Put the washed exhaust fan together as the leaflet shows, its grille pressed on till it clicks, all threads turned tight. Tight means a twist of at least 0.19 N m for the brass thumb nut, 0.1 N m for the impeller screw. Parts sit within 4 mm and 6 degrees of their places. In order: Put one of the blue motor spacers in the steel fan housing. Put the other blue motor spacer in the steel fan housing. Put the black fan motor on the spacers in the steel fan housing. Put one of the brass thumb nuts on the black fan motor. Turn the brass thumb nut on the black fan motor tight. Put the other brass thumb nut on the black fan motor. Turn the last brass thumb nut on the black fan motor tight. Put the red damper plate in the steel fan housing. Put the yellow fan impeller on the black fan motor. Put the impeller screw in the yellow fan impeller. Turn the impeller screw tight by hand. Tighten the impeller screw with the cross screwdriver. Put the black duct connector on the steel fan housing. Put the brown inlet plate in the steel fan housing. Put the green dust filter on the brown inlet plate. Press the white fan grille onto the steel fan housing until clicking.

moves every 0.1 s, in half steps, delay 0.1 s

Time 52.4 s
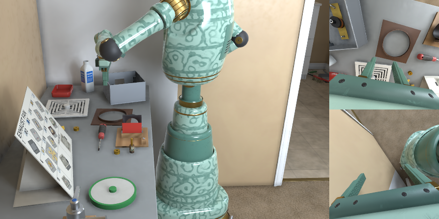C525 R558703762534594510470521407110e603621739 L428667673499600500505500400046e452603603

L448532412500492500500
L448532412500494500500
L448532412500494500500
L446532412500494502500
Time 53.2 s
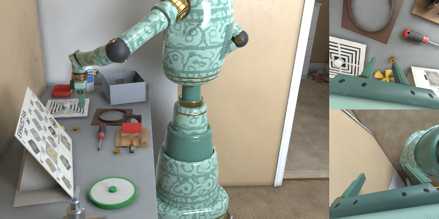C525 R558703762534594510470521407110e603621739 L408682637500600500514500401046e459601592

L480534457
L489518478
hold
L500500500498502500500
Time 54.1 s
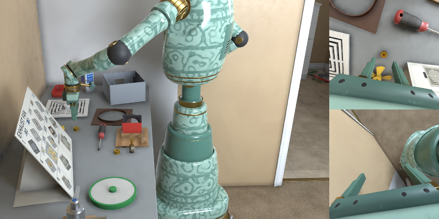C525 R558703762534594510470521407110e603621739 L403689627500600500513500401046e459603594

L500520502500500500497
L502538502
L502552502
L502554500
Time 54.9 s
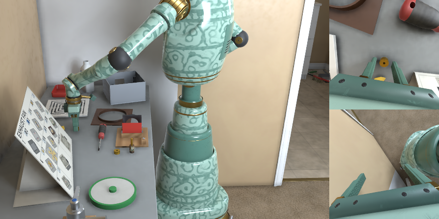C525 R558703762534594510470521407110e603621739 L403704628500600500514500401043e459611601

hold
hold
L500498500500500500470
hold
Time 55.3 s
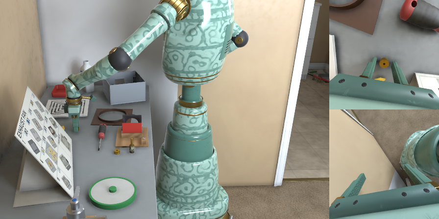C525 R558703762534594510470521407110e603621739 L403704627500600500514500401025e459611601

hold
hold
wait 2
L505472516502502500500
L510444536
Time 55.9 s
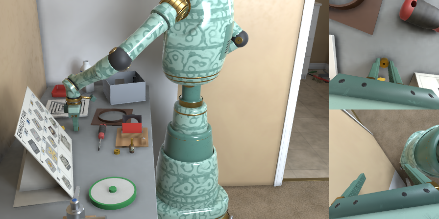C525 R558703762534594510470521407110e603621739 L403704628500600500514500401024e459611601

L515434559500502500500
L520440581500504498500
L522444593500504498500
L525444595500504498500
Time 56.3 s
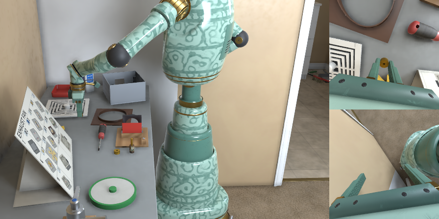C525 R558703762534594510470521407110e603621739 L406690642499600500512500401024e458607598

L524444593500504500500
L524446591
L528450593500502498500
L532452593500500498500
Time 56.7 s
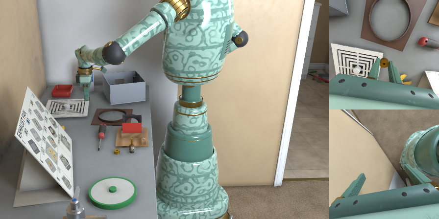C525 R558703762534594510470521407110e603621739 L411679662499600500510500400024e453606603

L538456592500496498500
L542458590500494500500
L544460592502492500500
L544462592502492498500
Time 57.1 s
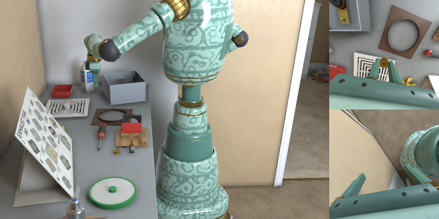C525 R558703762534594510470521407110e603621739 L421668684499600500513500401024e447606616

L542464592500492498500
L539470594500490500500
L533484601500488500500
L523498603502486500500
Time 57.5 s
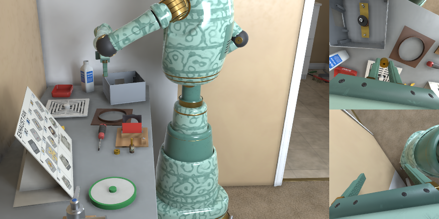C525 R558703762534594510470521407110e603621739 L428663702500600500520500402024e443605628

L515508603502486500500
L513516602502486500500
L516540575502486500500
L516564545502490500500
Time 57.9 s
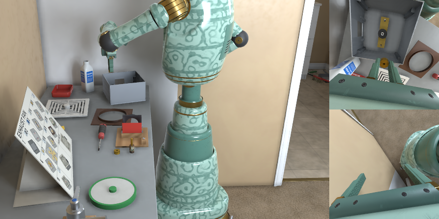C525 R558703762534594510470521407110e603621739 L432665724500600500530500405024e442606650

L511576518502494500500
L504578504
L500576498
L498568498
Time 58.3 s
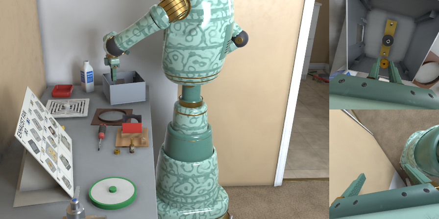C525 R558703762534594510470521407110e603621739 L434683728501600500534500406024e450614658

L498550498
L500530498
L500514498500500502500
L500504498
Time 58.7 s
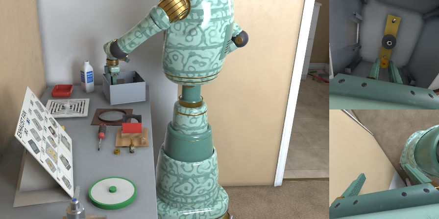C525 R558703762534594510470521407110e603621739 L434691728500600500533500406024e452617660

hold
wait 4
L500502500
L500506500
L502510500
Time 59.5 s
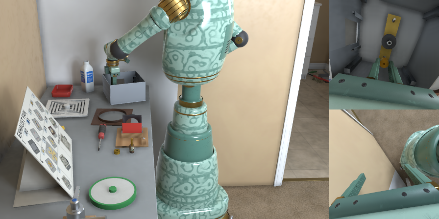C525 R558703762534594510470521407110e603621739 L434691727500600500534500406024e452617660

L502510498
L500510498
L500510500
L500510500
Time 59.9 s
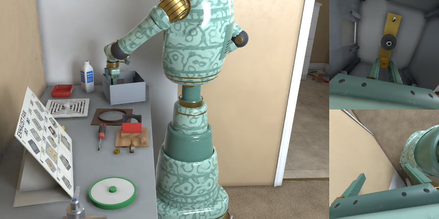C525 R558703762534594510470521407110e603621739 L434694727500600500534500406024e453618660

L500510500
L500512500
L500512500
L500510498
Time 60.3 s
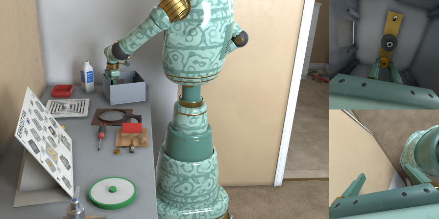C525 R558703762534594510470521407110e603621739 L434696727500600500533500406024e454619661

L500510500
L500510500
L500508500
L500506500
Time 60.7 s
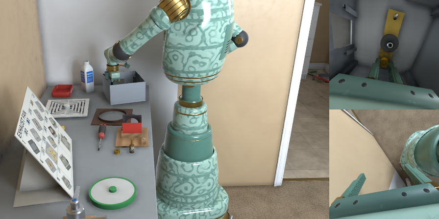C525 R558703762534594510470521407110e603621739 L434698727500600500533500406024e455619662

hold
L500500500
hold
hold
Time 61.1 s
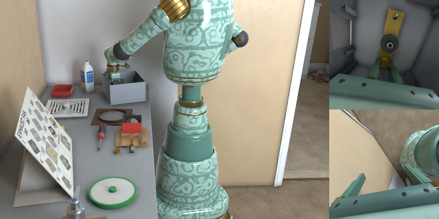C525 R558703762534594510470521407110e603621739 L434698727500600500533500406024e455619662

hold
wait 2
L500500500500500500510
L500500500500500500508
hold
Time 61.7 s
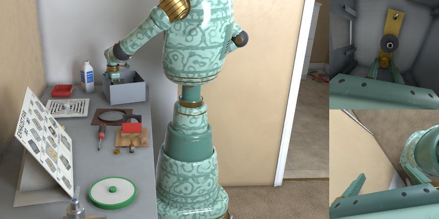C525 R558703762534594510470521407110e603621739 L434698727500600500534500406034e455619662

L502500500498500504500
L502500500496500510500
L502500500497472512500
L500500500502428508500
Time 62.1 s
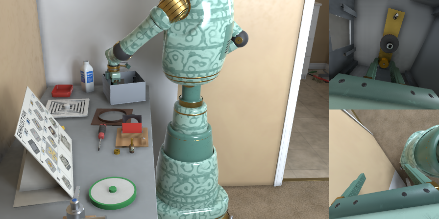C525 R558703762534594510470521407110e603621739 L434699727496600499533500406032e455619662

L500500500504428502500
L500500500502462500500
hold
L500500500500500500489
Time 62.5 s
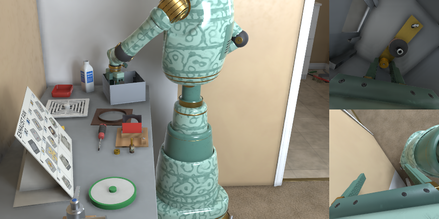C525 R558703762534594510470521407110e603621739 L434699727494600498568503427032e457621662

hold
hold
hold
L500500498498544500500
L500500498494588500500
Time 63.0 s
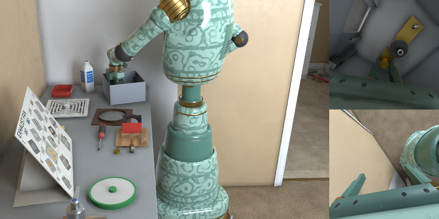C525 R558703762534594510470521407110e603621739 L434699727494600498568503427024e457621662

L500500500492608498500e488486503
L500500500492608498500
L500500500492608498500
L500498500492608498500
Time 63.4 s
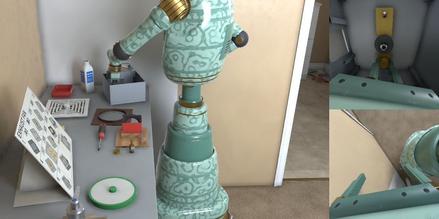C525 R558703762534594510470521407110e603621739 L434699727493600498503498400024e455619662

L500498500492608498500
L500498502492608498500
L500500502494608498500e490486504
L502500502494610500500
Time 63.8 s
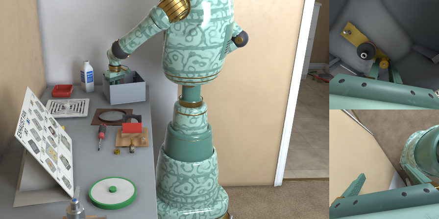C525 R558703762534594510470521407110e603621739 L434699727494600498431494428024e454617663

L502500502492610500500
L502498502492608500500
L502498502492608500500
L502498502494608498500
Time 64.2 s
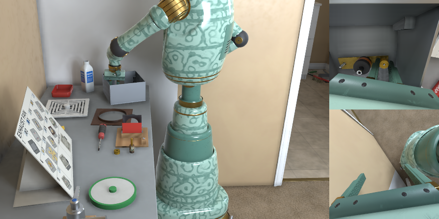C525 R558703762534594510470521407110e603621739 L434699727494600498400494501024e452615663

L504498502494608498500
L504500502494608498500
L504500502494608498500e494488506
L504500502494608498500
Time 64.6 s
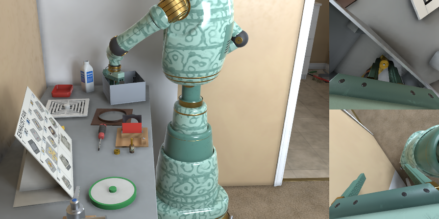C525 R558703762534594510470521407110e603621739 L433699727494600498438498579024e451613664

L506498502492608498500
L506498500492608498500
L506498500492608498500
L506498500492610498500
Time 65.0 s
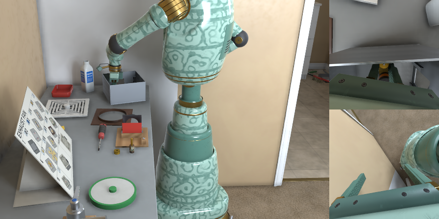C525 R558703762534594510470521407110e603621739 L433699727493600498504503600024e450612664

L506500500492610498500
L506500500492608496500
L504498500492608496500
L504498500492602498510e494492504
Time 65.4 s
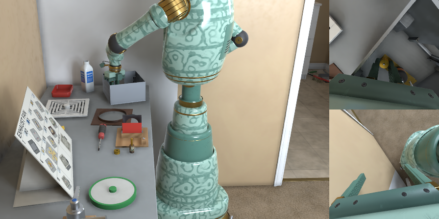C525 R558703762534594510470521407110e603621739 L434699727493600498581507558024e450611665

L504498500496564500508
L504498500498524500500
L500500498
L500500500500492500500
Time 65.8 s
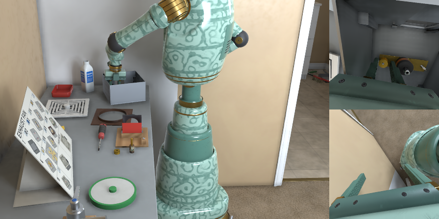C525 R558703762534594510470521407110e603621739 L434699727493600498597507523032e449611665

L500500500502454500500
L500500500506416502500
L500500498506396502500
L500500498506392502500
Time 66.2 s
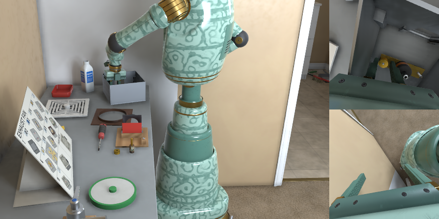C525 R558703762534594510470521407110e603621739 L434699727493600498585507553032e449611665

L500500500506392502500e502500500
L500498502508390502500
L500498502508392502500
L500500500506394502500
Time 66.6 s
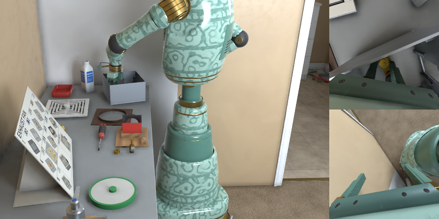C525 R558703762534594510470521407110e603621739 L434699727493600498520504598032e450612664

L500500498506392502500
L500498500506392502500e502502498
L500500500508392502500
L500500500508392502500
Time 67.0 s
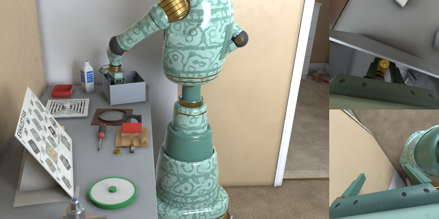C525 R558703762534594510470521407110e603621739 L434699727493600497444498583032e451614664

L502500500506392500500
L500498500506392500500
L500498500508392502500e502502500
L500500498506392502500
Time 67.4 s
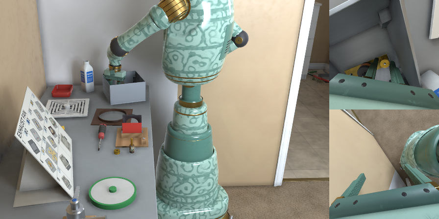C525 R558703762534594510470521407110e603621739 L434699727494600498402494517032e452615663

L500500500506392502500
L500500500506392502500
L500498500508392502500
L500498500508392502500
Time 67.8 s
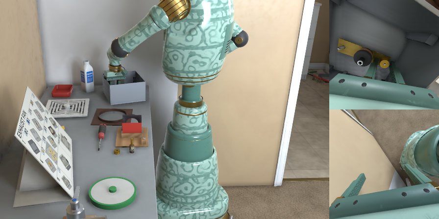C525 R558703762534594510470521407110e603621739 L434699727494600497420493441032e453616663

L500500500506392502500e504506498
L502500500506392502500
L500498500508394502500
L500500500508394502500
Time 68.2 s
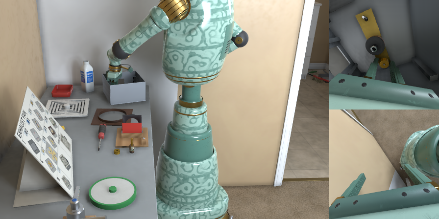C525 R558703762534594510470521407110e603621739 L434699727493600497487496401032e454618663

L500500500508392502500
L500500500506398502500e506506500
L500498500504436502500
L500500500502476500500
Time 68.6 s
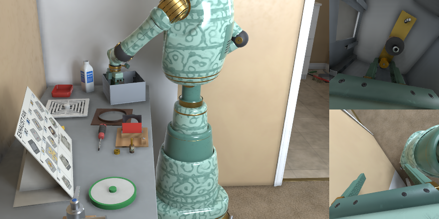C525 R558703762534594510470521407110e603621739 L434699727493600498560502420032e456621662

hold
L500500500500500500489
hold
hold
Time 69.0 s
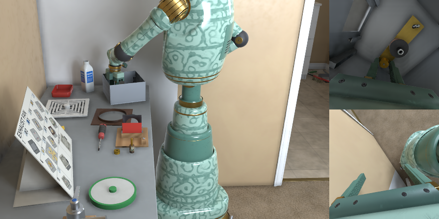C525 R558703762534594510470521407110e603621739 L434699727493600498569503427024e456621662

hold
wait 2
L502498500498546500500
L502498500494590498500
L502498500492606498500
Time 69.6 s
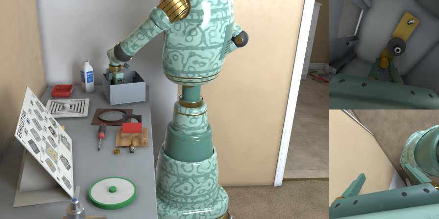C525 R558703762534594510470521407110e603621739 L434699727493600498550502414024e456620662

L502498500492608498500
L502500500492608498500e490486504
L502500500492608498500
L502500500492608498500
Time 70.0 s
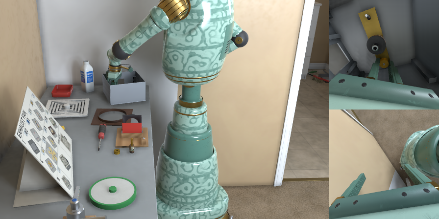C525 R558703762534594510470521407110e603621739 L434699727493600498473496404024e454618662

L502500500492606498500
L502498500492606498500
L502498502492608498500
L502498502492610500500
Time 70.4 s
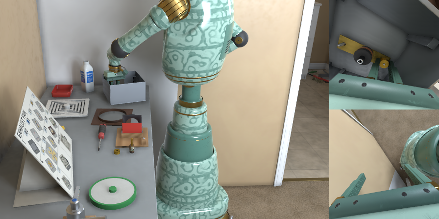C525 R558703762534594510470521407110e603621739 L434699727494600498413494452024e453617663

L502498502494610500500e492488504
L502498502494608498500
L504498502492608498500
L504498502494608498500
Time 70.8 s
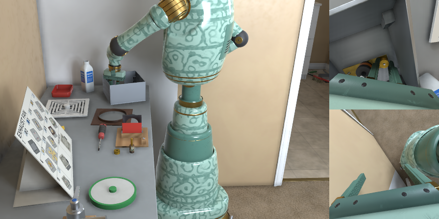C525 R558703762534594510470521407110e603621739 L434699727494600497405495530024e452614664

L504500502494608498500
L504500500494608498500
L504500500494608498500
L504500500494608498500e492490502
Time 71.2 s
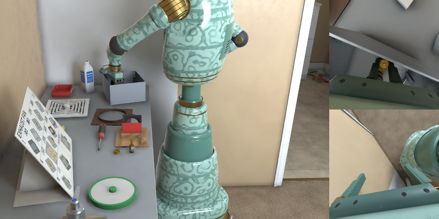C525 R558703762534594510470521407110e603621739 L434699727493600498455499590024e451614664

L504500500492608498500
L504500500492608498500
L504500500492608498500
L504498500492608498500
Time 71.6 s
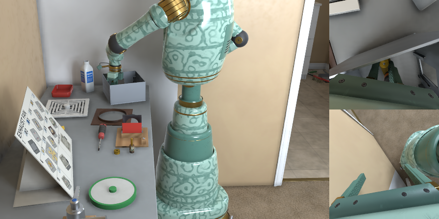C525 R558703762534594510470521407110e603621739 L434699727493600498543505590024e450612664

L504498500492608498500
L504498500492608498500
L504498500494602498510
L504498500496564498508
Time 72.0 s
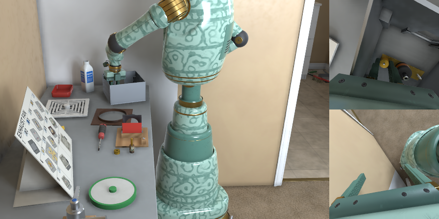C525 R558703762534594510470521407110e603621739 L434699727493600498591507541029e450611665

L500498500498516500500
L498500500502458502500e498496504
L498500500504414502500
L500500500506396502500
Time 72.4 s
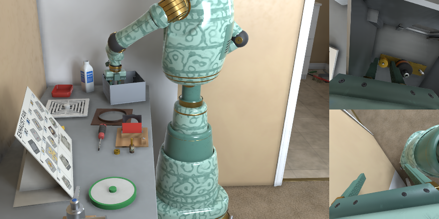C525 R558703762534594510470521407110e603621739 L434699727493600498589507545032e449611665

L502500500506392502500
L500500498506392502500
L498498500508394502500
L498498500508392502500e500502496
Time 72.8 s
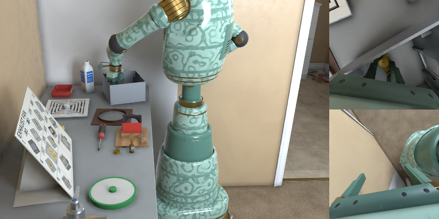C525 R558703762534594510470521407110e603621739 L434699727494600497530504595032e450612665

L500500498506392502500
L502500500506392502500
L502500500506392502500
L500498500508392502500
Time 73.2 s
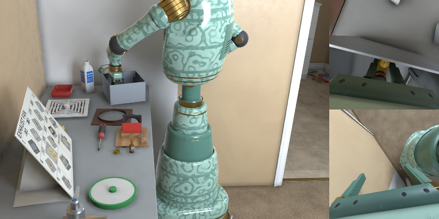C525 R558703762534594510470521407110e603621739 L434699727493600497452499588032e451613664

L500498500508394502500e500502498
L500500500506394502500
L500500500506392502500
L500500500508392500500
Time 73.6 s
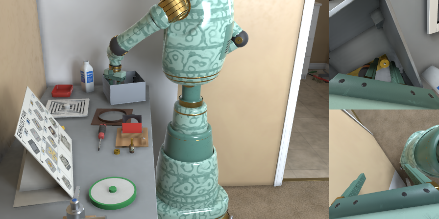C525 R558703762534594510470521407110e603621739 L434699727493600497402494517032e452615664

L500498500508392500500
L500498500506392502500
L500500500506392502500e502504500
L500500500508392502500
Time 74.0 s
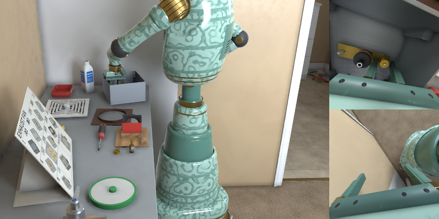C525 R558703762534594510470521407110e603621739 L434699727494600498414493450032e453616663

L500498500508392502500
L502500500506392502500
L500500500506392502500
L500500500508392502500e506506500
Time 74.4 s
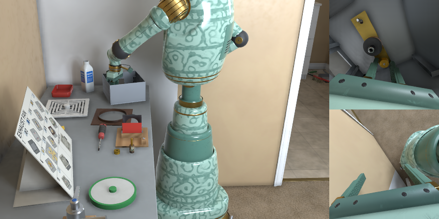C525 R558703762534594510470521407110e603621739 L434699727493600497476496403032e454618663

L500498500508392502500
L500500500508392502500
L500500500506398502500
L500498500504436500500
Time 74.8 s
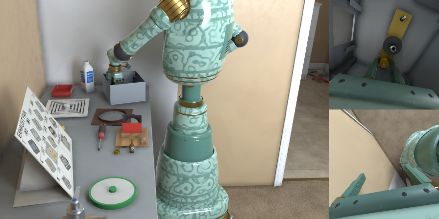C525 R558703762534594510470521407110e603621739 L434699727493600498553502415032e456620662

L500500500502478500500
L500500498
L500500498500500500489
hold
